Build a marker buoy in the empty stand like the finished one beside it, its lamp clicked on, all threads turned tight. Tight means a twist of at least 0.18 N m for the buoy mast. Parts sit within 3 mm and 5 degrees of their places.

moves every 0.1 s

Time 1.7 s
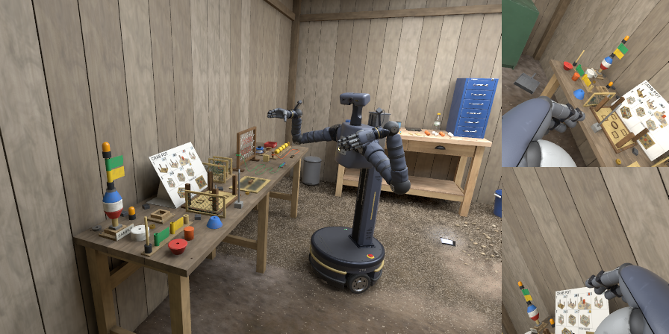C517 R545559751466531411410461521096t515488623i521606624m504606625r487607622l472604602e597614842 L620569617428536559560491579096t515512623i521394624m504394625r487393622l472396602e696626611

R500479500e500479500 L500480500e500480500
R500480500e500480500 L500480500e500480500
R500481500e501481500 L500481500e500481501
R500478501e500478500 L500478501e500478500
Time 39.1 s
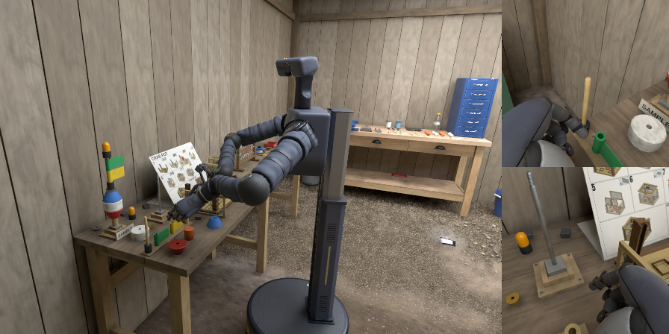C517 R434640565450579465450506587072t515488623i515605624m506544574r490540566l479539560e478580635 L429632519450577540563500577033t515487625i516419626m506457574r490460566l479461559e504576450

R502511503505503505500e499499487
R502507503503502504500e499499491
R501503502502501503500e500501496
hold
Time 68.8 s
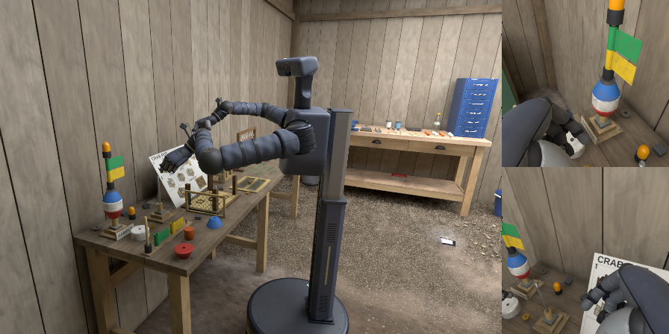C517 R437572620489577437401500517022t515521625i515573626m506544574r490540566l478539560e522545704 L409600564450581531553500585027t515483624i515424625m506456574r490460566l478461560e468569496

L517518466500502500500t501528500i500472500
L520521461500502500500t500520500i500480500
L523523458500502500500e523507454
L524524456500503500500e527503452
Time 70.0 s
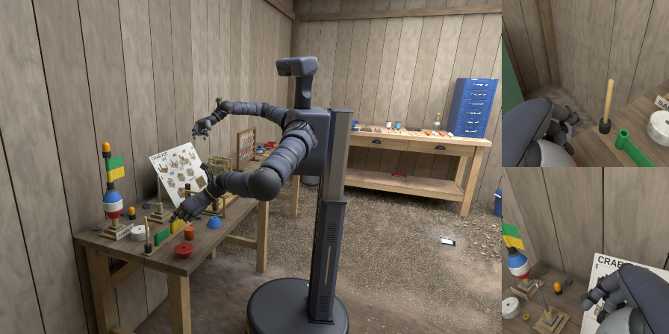C517 R437572620489577437401500517022t515521625i515573626m506544574r490540566l478539560e522545705 L439630509455581538564500577064t515507625i515399625m506456574r490460566l478461560e511570444

L519523462500502500500
L517522465500502500500
L514520471
L511519476
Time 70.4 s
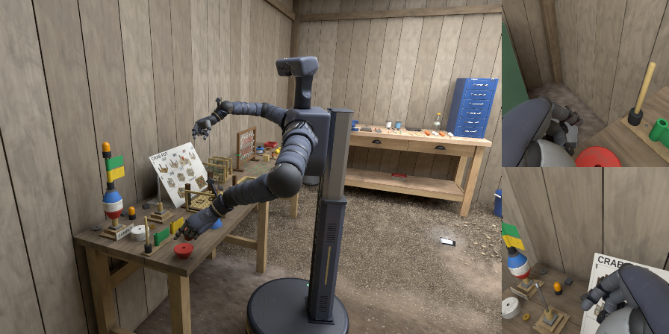C517 R437572620489577437401500517022t515521625i515573626m506544574r490540566l478539560e522545705 L446639495456581539566500575064t515507625i515399625m506456574r490460566l478461560e524564438

L506518484500501500500
L501516492
L499511498
L499505500
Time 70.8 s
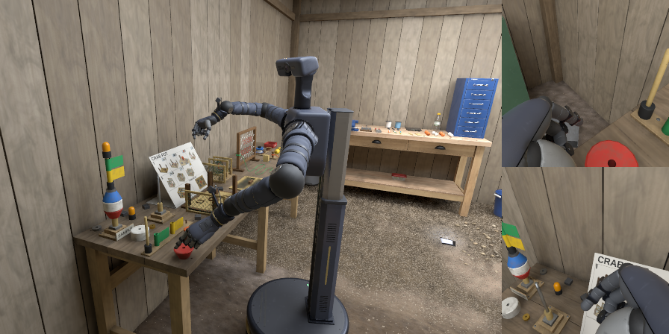C517 R437572620489577437401500517022t515521625i515573626m506544574r490540566l478539560e522545704 L446645492456581539567500574064t515507625i515399625m506456574r490460566l478461560e526565438

hold
hold
L500501501
L496507504
L493513507e486509506
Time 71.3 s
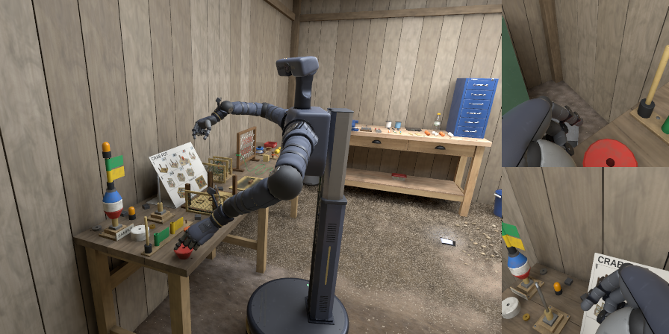C517 R437572620489577437401500517022t515521625i515573626m506544574r490540566l478539560e522545705 L446647493456581539567500574064t515507625i515399625m506456574r490460566l478461560e525566438

L490517509
L489518509
L492517508
L494513506
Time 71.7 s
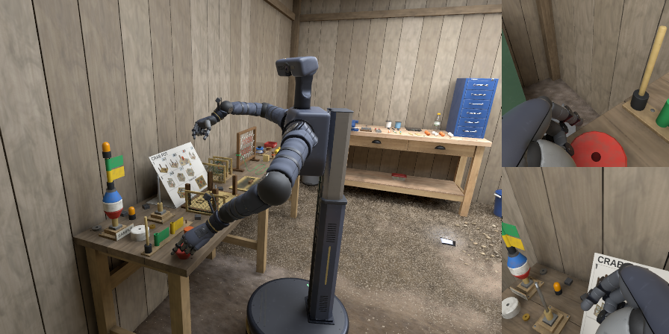C517 R437572620489577437401500517022t515521625i515573626m506544574r490540566l478539560e522545704 L442654496456581539567500574064t515507625i515399625m506456574r490460566l478461560e518572441

L496508504
L497505503
L498503501
hold
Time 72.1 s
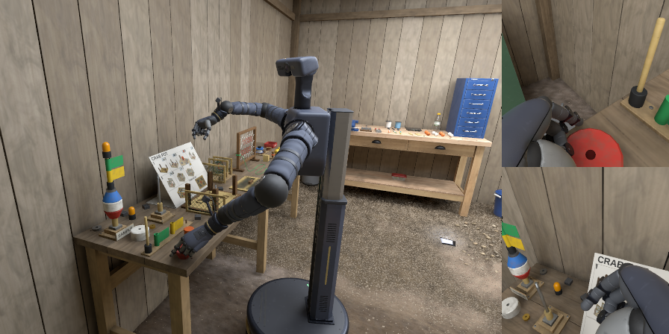C517 R437572620489577437401500517022t515521625i515573626m506544574r490540566l478539560e522545704 L440656497456581539567500575064t515507625i515399625m506456574r490460566l478461560e516574443

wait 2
Lt500496500i500505500
hold
Li500505500
Lt500497500i500504500
Lt500496500i500505500
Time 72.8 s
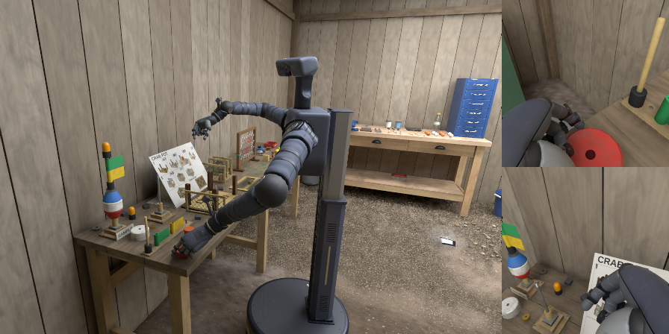C517 R437572620489577437401500517022t515521625i515573626m506544574r490540566l478539560e522545704 L440656497456581539567500575057t515503625i515405625m506456574r490460566l478461560e516574443

Li500505500
Lt500497500i500505500
Lt500497500i500505500
Lt500497500i500505500
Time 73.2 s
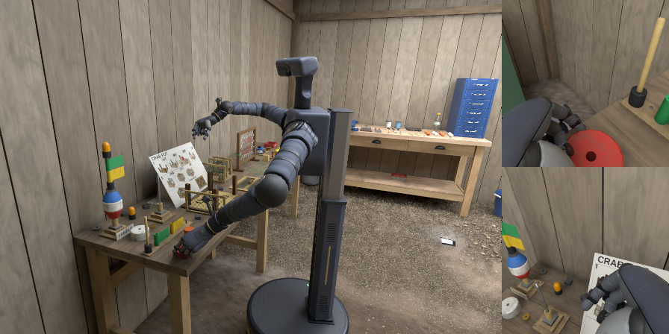C517 R437572620489577437401500517022t515521625i515573626m506544574r490540566l478539560e522545704 L440656497456581539567500575050t515499625i515411625m506456574r490460566l478461560e516574443

Lt500501500i500501500
Lt500494500i500506500m500500499r500500499l501500499
L500498500t501487501i501513500m500500497r500500497l501500497
L500493500t501481500i501517499
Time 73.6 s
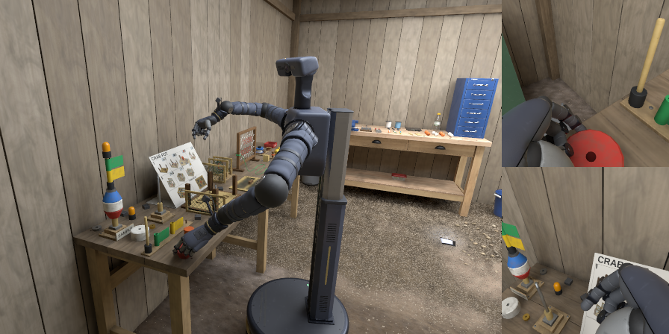C517 R437572620489577437401500517022t515521625i515573626m506544574r490540566l478539560e522545704 L440656497456581539567500575047t515497625i515414625m506456573r490460565l479461558e516574443

L500487501m500500497r500500497
L498480505t500481499i501518499m500500497r500500497l501499497
L496474511500499500500i501518499m500500497
L492471519t500482499m500500497r500500497
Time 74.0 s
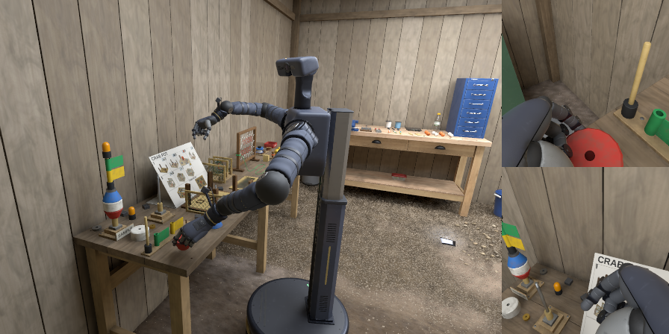C517 R437572620489577437401500517022t515521625i515573626m506544574r490540566l478539560e522545704 L439646500456581539566500575045t515496625i515415625m506456569r490460561l479460555e517571442

L488469527500499500500m500500497r500500497l500500498
L485467534500498500500e475503513
L484466539500497500500m500500497r500499497l500500498e468504518
L483466541500497500500e464504523
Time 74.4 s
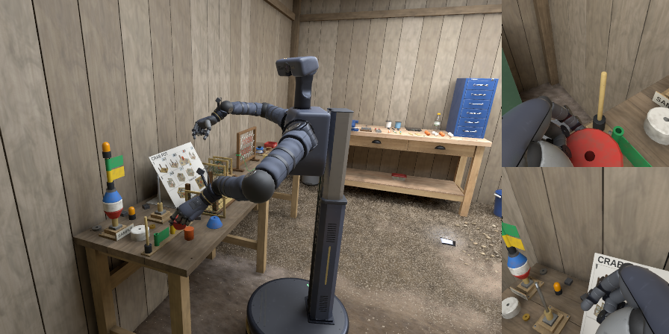C517 R437572620489577437401500517022t515521625i515573626m506544574r490540566l478539560e522545705 L433632515455581537563500577045t515496624i515415625m506456566r490459558l479460553e507572447

L483466542500497500500m500500497r500499498l500499498
L483467542500497500500
L483468542500496500500
L482468542500496500500m500499499r500499499l500499499e462500539
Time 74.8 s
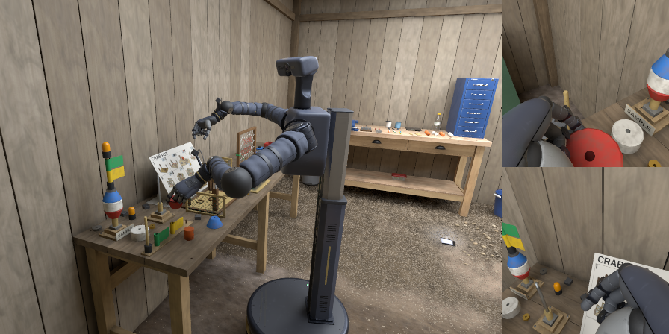C517 R437572620489577437401500517022t515521625i515573626m506544574r490540566l478539560e522545705 L425618533453581535559500580045t515496624i515415625m506456563r490459557l478459551e491574459

L482467543500496500500e463495541
L482467543500496500500e466493543
L482469542500497500500r499499499e470492544
L483471540500497501500e475492542
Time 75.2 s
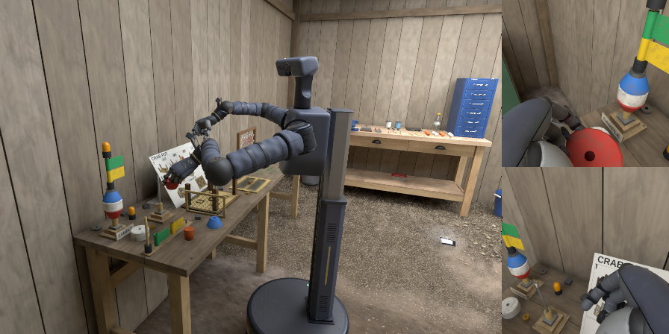C517 R437572620489577437401500517022t515521625i515573626m506544574r490540566l478539560e522545704 L417605551451581532555500583046t515496624i515415625m506455563r490458556l478458551e476572477

L484474537e479490541
L485478533500498500500e483489537
L485482529
L486487525
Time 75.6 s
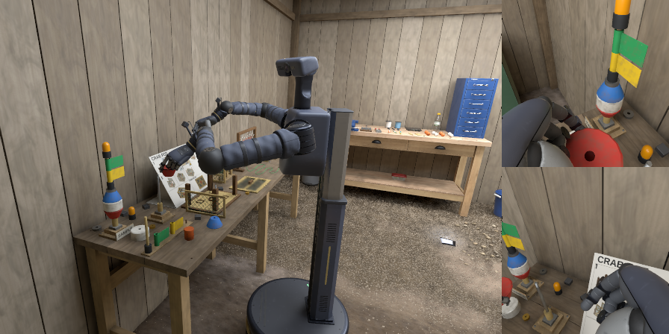C517 R437572620489577437401500517022t515521625i515573626m506544574r490540566l478539560e522545704 L410596565451581531553500585046t515496624i515415625m506455563r490457556l478458551e468568493

L487493521
L489501514
L492505508500499501500
L496505503
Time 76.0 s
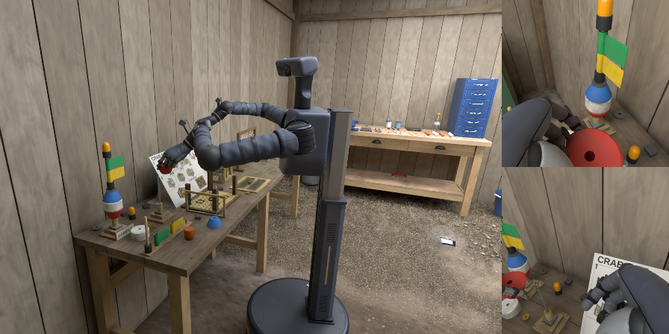C517 R437572620489577437401500517022t515521625i515573626m506544574r490540566l478539560e522545704 L406596570450581530552500585046t515496624i515415625m506455563r490457556l478458551e466567501

hold
L500500500
hold
L499500500
L495501503500500499500
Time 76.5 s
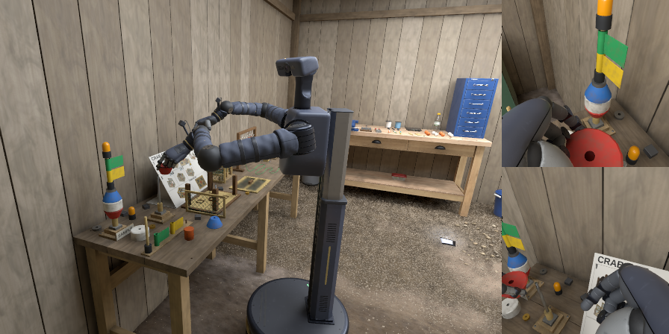C517 R437572620489577437401500517022t515521625i515573626m506544574r490540566l478539560e522545705 L405596570450581530552500585046t515496624i515415625m506455563r490457556l478458551e466567501

L491502506501499499500
L486503509501498498500
L484504510501497497500
L484503510501497498500e497494518
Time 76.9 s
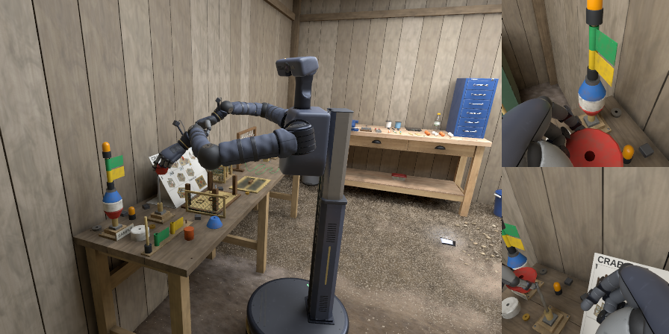C517 R437572620489577437401500517022t515521625i515573626m506544574r490540566l478539560e522545704 L399598574452582530549497587046t515496624i515415625m506455563r490457556l478458551e466568507

L486503509501497498500e498495516
L489501506
L493501505
L495500503
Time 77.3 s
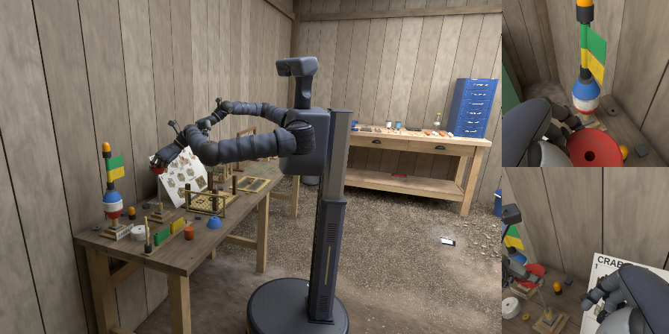C517 R437572620489577437401500517022t515521625i515573626m506544574r490540566l478539560e522545704 L395599577452583530548496588046t515496624i515415625m506455563r490457556l478458551e465566513

L497501502
L498502500
L500504500
L500505500
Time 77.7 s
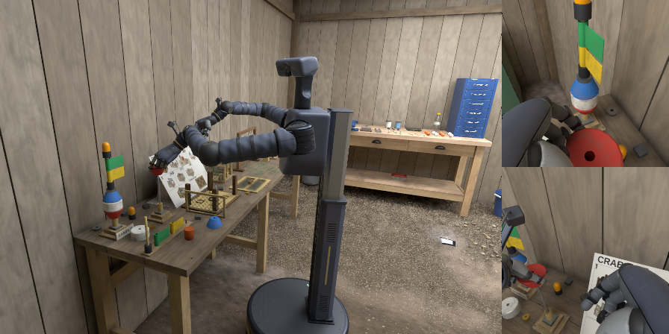C517 R437572620489577437401500517022t515521625i515573626m506544574r490540566l478539560e522545705 L394600577452583530548496588046t515496624i515415625m506455563r490457556l478458551e465567514

L500505500
L500504500
L501504500
hold
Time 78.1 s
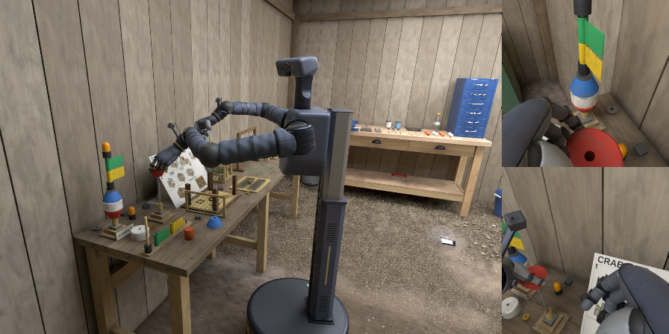C517 R437572620489577437401500517022t515521625i515573626m506544574r490540566l478539560e522545705 L394602577452583530548496588046t515496624i515415625m506455563r490457556l478458551e465568514

hold
hold
L500502499500499499500
L500505499
L500507499
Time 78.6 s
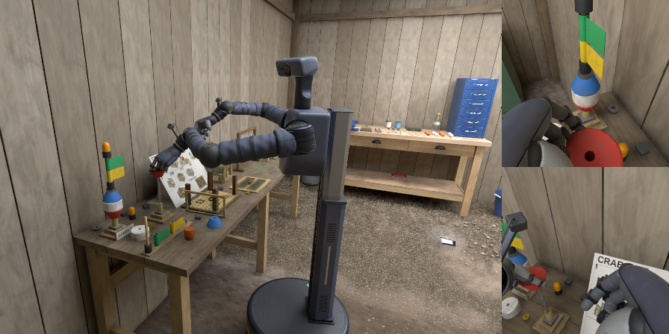C517 R437572620489577437401500517022t515521625i515573626m506544574r490540566l478539560e522545704 L394603577453583529547496588046t515496624i515415625m506455563r490457556l478458551e465568514

L500507500
L500507500
L500506500
hold
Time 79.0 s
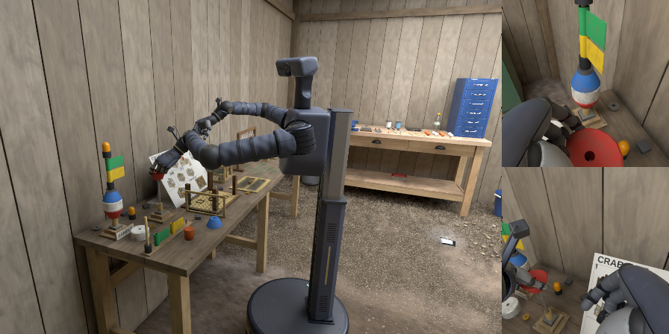C517 R437572620489577437401500517022t515521625i515573626m506544574r490540566l478539560e522545704 L394606577453583529547496588046t515496624i515415625m506455563r490457556l478458551e466570514

hold
L501500500
hold
L500501500
L500508500
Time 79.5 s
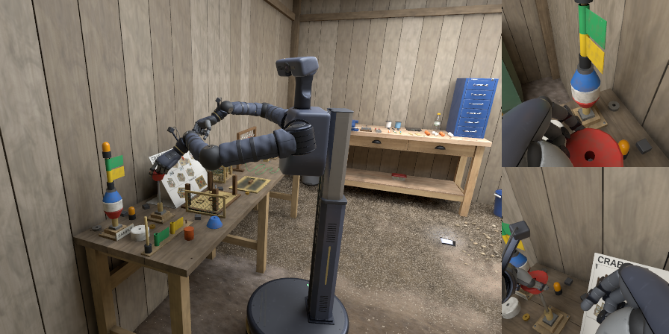C517 R437572620489577437401500517022t515521625i515573626m506544574r490540566l478539560e522545704 L394607577453583529547496588046t515496624i515415625m506455563r490457556l478458551e466570514

L500516500
L500525500e502509502
L500531500t502481500r500499500
L501535500
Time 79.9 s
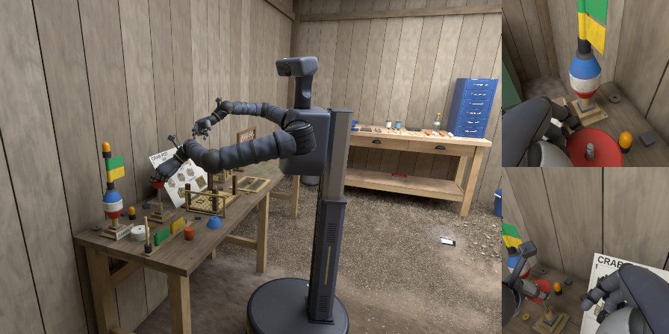C517 R437572620489577437401500517022t515521625i515573626m506544574r490540566l478539560e522545704 L394618577453583529547496588046t515496624i515415625m506455563r490457556l478458551e467574515

L501537499
L500534499
L500529500
L500523500e503507504
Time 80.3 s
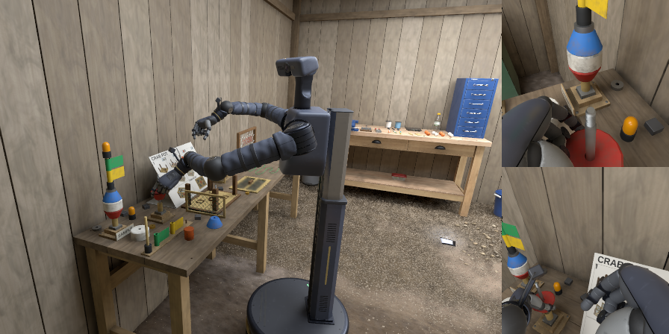C517 R437572620489577437401500517022t515521625i515573626m506544574r490540566l478539560e522545704 L394632577453583529547496588046t516496625i515415625m506455563r490457556l478458551e469582517

L501518500
L500511500
L500508499500500499500
hold
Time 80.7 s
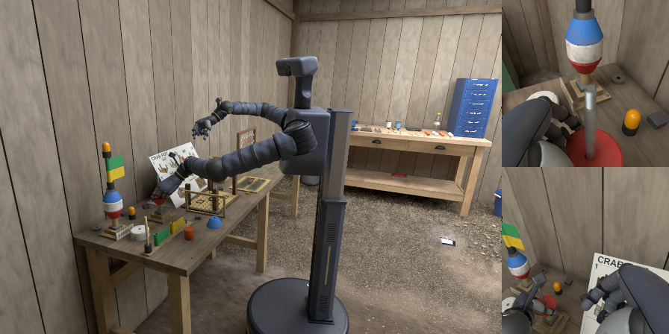C517 R437572620489577437401500517022t515521625i515573626m506544574r490540566l478539560e522545704 L394637577453583529547495588045t516496625i515416625m506455563r490457556l478458551e470583518

L501501500
hold
Lt499481499
Lt499486500i501513499
Lt500495500i500504500
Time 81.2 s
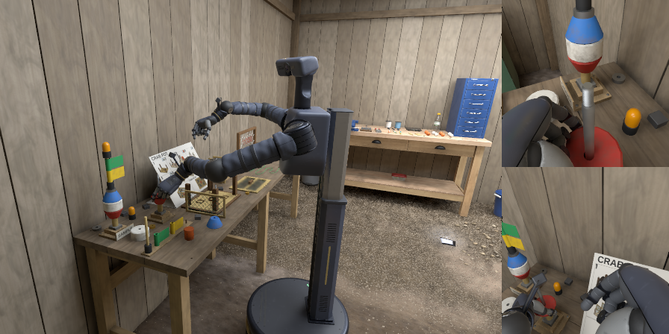C517 R437572620489577437401500517022t515521625i515573626m506544574r490540566l478539560e522545704 L394637577453583529547495588045t515495625i515416625m506455563r490457556l478458551e470583518

Lt501501500i500499500
Lt501502500i500498500
Lt500503500i500497500
Lt500504500i500496500
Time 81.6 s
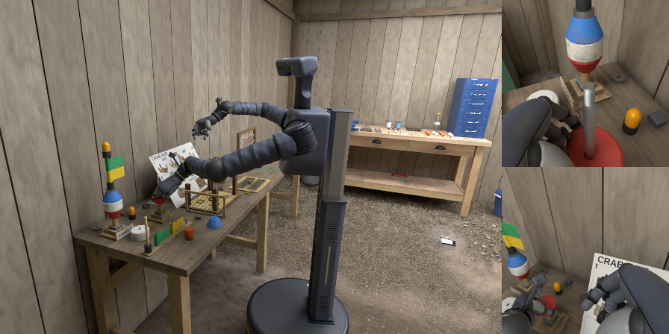C517 R437572620489577437401500517022t515521625i515573626m506544574r490540566l478539560e522545704 L394637577453583529547495588049t516498625i515413625m506455563r490457556l478458551e470583518

L501499499t499512499i500486500m500501505r500502504l500501504
L505492497t499510500i500487500m500502507l500501503
L509484494t499505500m500501509r500502507l501502506
L514476491m500500506r500500504l501501503
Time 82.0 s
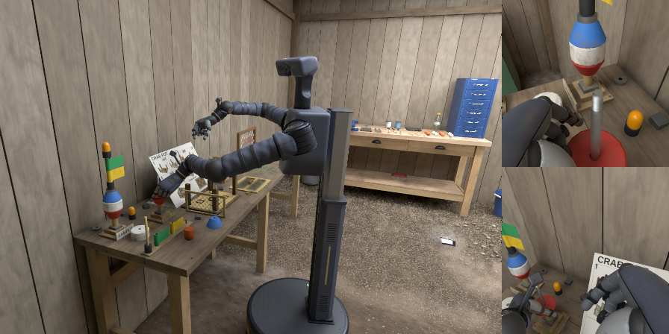C517 R436572620489577437401500517022t515521625i515573626m506544574r490540566l478539560e522545704 L396634576453583529547495588066t515509624i515399625m506457569r490459560l478460554e470583515

L517474486m500499504r500500504
L514481473500498501500m500500502r500500502l500500502e500493469
L509494460500495503500r500500502e503496464
L503508452500492504500m500500501r500500502
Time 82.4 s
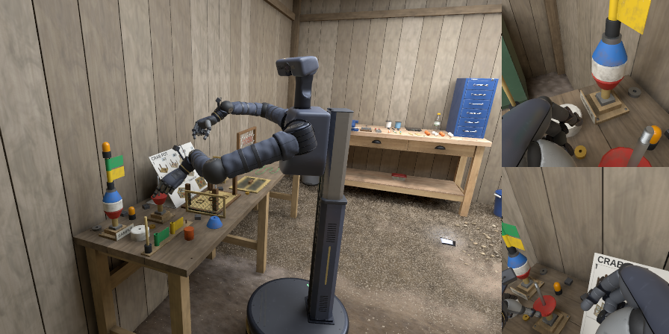C517 R437572620489577437401500517022t515521625i515573626m506544574r490540566l478539560e522545705 L402626565450582528544496590064t515507624i515399625m506457574r490459564l478460558e470580502

L499518450500490504500l500500502
L496521452500489505500r500501501
L496522456500489505500r500501501l501500501e510509480
L495521461500491505500e509506483
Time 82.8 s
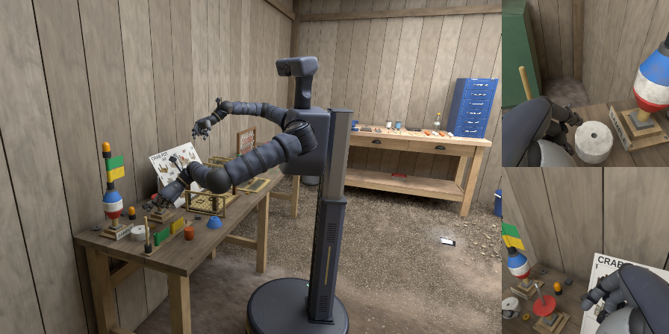C517 R437572620489577437401500517022t515521625i515573626m506544574r490540566l478539560e522545704 L401634544441579519530499595064t515507624i515399625m506456574r490460566l478461559e475585491

L494520467500493504500e510511488
L493519472500494502500e511516493
L492517478500496501500
L491515486500498501500
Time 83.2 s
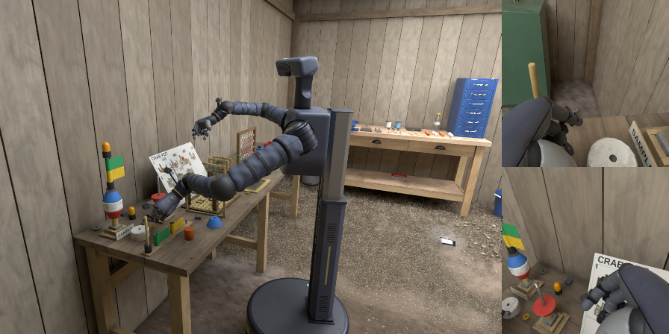C517 R437572620489577437401500517022t515521625i515573626m506544574r490540566l478539560e522545704 L398642532437576514522500598064t515507624i515399625m506456574r490460566l479460559e479590487

L492513494500499501500
L495507499
hold
hold
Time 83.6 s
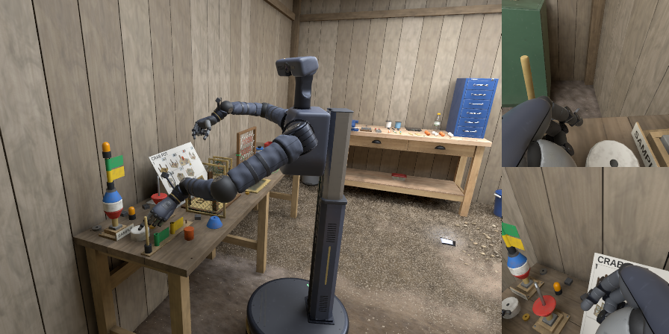C517 R437572620489577437401500517022t515521625i515573626m506544574r490540566l478539560e522545704 L395646530436576514521500598064t515507624i515399625m506456574r490460566l479460559e479591488

hold
hold
L495506502
L489513504
L486517505
